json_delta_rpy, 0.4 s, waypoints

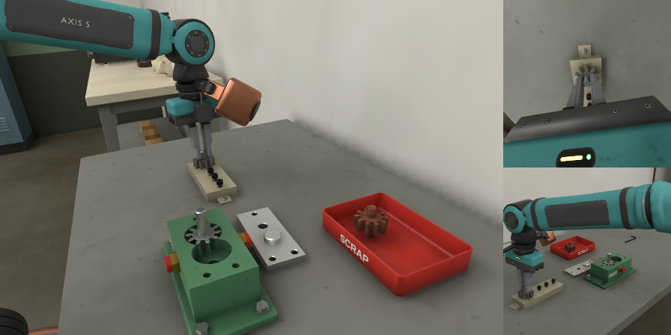R 545 12 54, 0 0 -100, 100 -3 0, 13. Camera 279 -635 323, 47 78 -42, 84 -54 -7

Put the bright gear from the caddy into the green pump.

{"arm": {"position": {"x": -0.1, "y": 0.1, "z": 25.5}, "rotation": {"roll": 0.0, "pitch": 0.1, "yaw": -0.3}, "grip": 0.00}}
